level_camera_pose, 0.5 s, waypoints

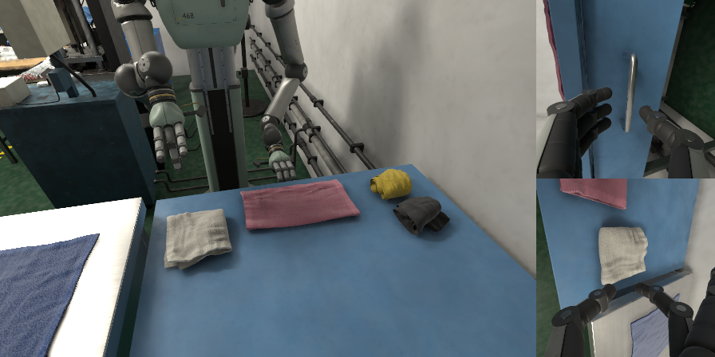R -225 380 540, 20 79 -58, 25 -61 -75, 24, tips 0 -22 145, 23 102 129, 0 20 146, -23 103 129. L 52 617 727, 20 32 -93, -6 95 32, 36, tips 0 27 145, 23 -26 147, 0 -26 146, -23 -26 147. Base. Camera 1378, -1 62 78, 100 2 0
R444595385520579442525439425024t500500500i500500500m500500500r500500500 L513654432520532407494595532036t500500500i500500500m500500500r500500500 B500500500

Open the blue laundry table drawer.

Ri500501499 L515660420520528406495596528036m500500501
